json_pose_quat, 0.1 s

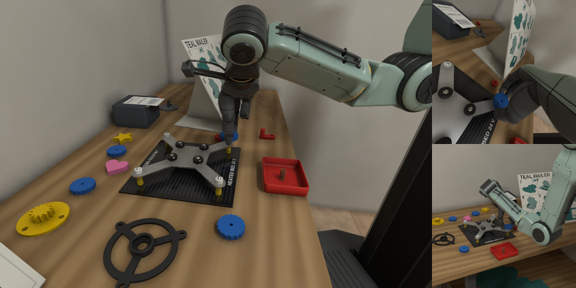R 482 -142 64, 0 0 -100, -27 -96 0, 39, tips 20 25 149, 31 83 150, 8 83 150, -13 51 67. Camera 611 375 317, -16 -86 -48, -99 17 2
{"arm": {"position": [0.482, -0.142, 0.064], "rotation": [0.000, 0.991, -0.136, -0.001], "gripper": 0.039, "thumb": [0.020, 0.025, 0.149], "index": [0.031, 0.083, 0.150], "middle": [0.008, 0.083, 0.150], "ring": [-0.013, 0.051, 0.067]}}

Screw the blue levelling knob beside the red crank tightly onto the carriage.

{"arm": {"position": [0.483, -0.142, 0.064], "rotation": [0.000, 0.991, -0.132, -0.001], "gripper": 0.040, "thumb": [0.020, 0.024, 0.149], "index": [0.031, 0.084, 0.150], "middle": [0.007, 0.083, 0.150]}}
